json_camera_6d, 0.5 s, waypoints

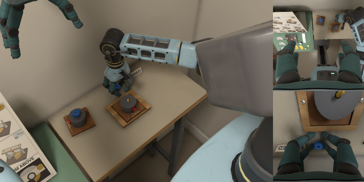R -63 -9 968, 4 62 78, -78 51 -37, 17, tips 18 -17 131, 19 16 131, -19 19 132, -19 -19 132. L -181 -115 509, 4 62 78, 78 -50 36, 112, tips 19 66 131, 19 -66 131, -19 -66 131, -19 66 131. Base. Camera 765, -4 -62 -78
{"right": {"position": [-0.063, -0.009, 0.968], "rotation": [0.628, 0.593, -0.504, -0.777, 0.512, -0.367], "gripper": 0.017, "thumb": [0.018, -0.017, 0.131], "index": [0.019, 0.016, 0.131], "middle": [-0.019, 0.019, 0.132], "ring": [-0.019, -0.019, 0.132]}, "left": {"position": [-0.181, -0.115, 0.509], "rotation": [-0.620, -0.597, 0.509, 0.784, -0.503, 0.364], "gripper": 0.112, "thumb": [0.019, 0.066, 0.131], "index": [0.019, -0.066, 0.131], "middle": [-0.019, -0.066, 0.131], "ring": [-0.019, 0.066, 0.131]}, "base": [0.000, 0.000, 0.000]}

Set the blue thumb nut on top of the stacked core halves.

{"right": {"position": [-0.064, -0.041, 0.924], "rotation": [0.720, 0.524, -0.456, -0.693, 0.581, -0.427], "gripper": 0.017, "thumb": [0.018, -0.017, 0.131], "index": [0.019, 0.016, 0.131], "middle": [-0.019, 0.011, 0.129], "ring": [-0.019, -0.011, 0.129]}, "left": {"position": [-0.181, -0.115, 0.509], "rotation": [-0.620, -0.597, 0.509, 0.784, -0.503, 0.365], "gripper": 0.112, "thumb": [0.019, 0.066, 0.131], "index": [0.019, -0.066, 0.131], "middle": [-0.019, -0.066, 0.131], "ring": [-0.019, 0.066, 0.131]}, "base": [0.000, 0.000, 0.000]}
